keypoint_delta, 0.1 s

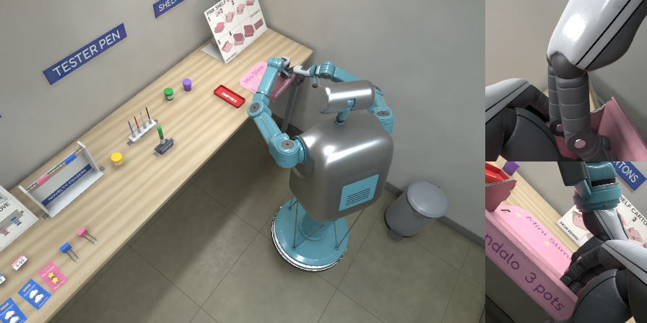R 343 1294 1360, -29 94 17, -80 -34 49, 45, tips 15 17 124, 21 78 126, 4 77 126. L 308 1296 1434, 12 96 25, -43 27 -86, 23, tips 15 -16 125, 21 -55 125, 3 -54 129. Base. Camera 2143, 5 84 53, 100 -5 0

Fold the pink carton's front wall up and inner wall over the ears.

R506507500474494509487487503t499500500i500495500m500495499 L499509501498502495502499503t501505500i500500500m500502499
